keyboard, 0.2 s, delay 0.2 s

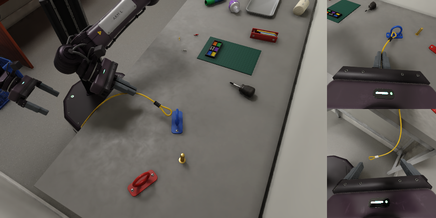R -460 649 493, 76 64 -15, 8 -32 -95, 110. L -128 548 454, 80 59 -9, -12 0 -99, 3. Camera 1419, -4 82 57, 100 5 0

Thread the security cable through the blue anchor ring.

L> x3
